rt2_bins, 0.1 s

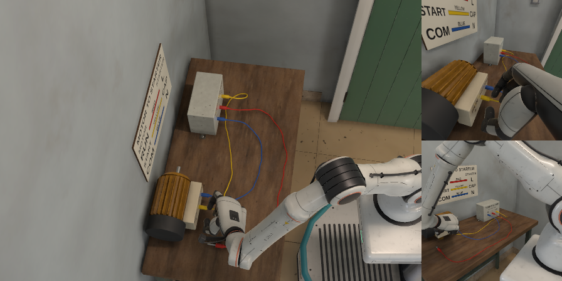R 684 10 79, 50 -20 -84, -20 -97 11, 13, tips 24 42 155, 25 91 157, 9 61 105, -14 57 93, -31 56 83. Base. Camera 550 620 1848, 6 -45 -89, -100 -2 -6

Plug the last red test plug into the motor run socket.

0 120 143 127 137 113 133 232 128 128 128 128 128 128 128 128 128 128 128 128 128 128 128 128 128 128
